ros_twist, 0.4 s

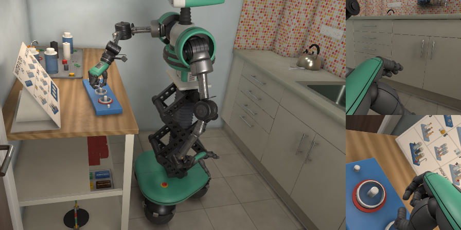R 488 83 920, 1 1 -100, 81 59 1, 6, tips 18 32 106, 18 62 108, 6 43 75, -10 40 66, -22 39 59. L -112 351 566, -77 31 -56, 61 63 -48, 96, tips 15 12 123, 21 -106 124, 4 -106 125, -13 -107 122, -28 -104 102. Base. Camera 579 1476 1532, -31 -83 -47, -95 28 12

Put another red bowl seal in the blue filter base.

right_twist: {linear: {x: 0.045, y: -0.212, z: 0.050}, angular: {x: 0.01, y: -0.01, z: -0.52}}
right_gripper: {position: 0.008}
right_thumb: {thumb_x: 0.000, thumb_y: 0.000, thumb_z: 0.000}
right_index: {index_x: 0.000, index_y: 0.000, index_z: 0.000}
right_middle: {middle_x: 0.000, middle_y: 0.000, middle_z: 0.000}
right_ring: {ring_x: 0.000, ring_y: 0.000, ring_z: 0.000}
right_little: {little_x: 0.000, little_y: 0.000, little_z: 0.000}
left_twist: {linear: {x: 0.000, y: 0.000, z: 0.000}, angular: {x: 0.00, y: 0.00, z: 0.00}}
left_gripper: {position: 0.096}
left_thumb: {thumb_x: 0.000, thumb_y: 0.000, thumb_z: 0.000}
left_index: {index_x: 0.000, index_y: 0.000, index_z: 0.000}
left_middle: {middle_x: 0.000, middle_y: 0.000, middle_z: 0.000}
left_ring: {ring_x: 0.000, ring_y: 0.000, ring_z: 0.000}
left_little: {little_x: 0.000, little_y: 0.000, little_z: 0.000}
cmd_vel: {linear: {x: 0.000, y: 0.000}, angular: {z: 0.000}}
